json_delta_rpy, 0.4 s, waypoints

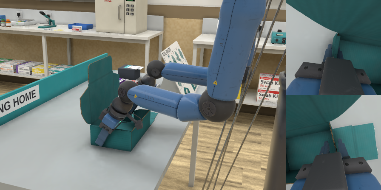R 489 -158 55, 49 -1 -87, -2 -100 -1, 32. L 515 75 25, 47 -1 -88, -2 -100 0, 13. Base. Camera 84 1049 546, 26 -91 -31, -96 -28 2

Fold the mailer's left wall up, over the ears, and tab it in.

{"right": {"position": {"x": -20.2, "y": -37.9, "z": 52.9}, "rotation": {"roll": 6.2, "pitch": 7.6, "yaw": 0.9}, "grip": 0.00}, "left": {"position": {"x": 0.8, "y": 16.8, "z": -0.8}, "rotation": {"roll": -0.1, "pitch": -0.1, "yaw": 0.0}, "grip": 0.00}}
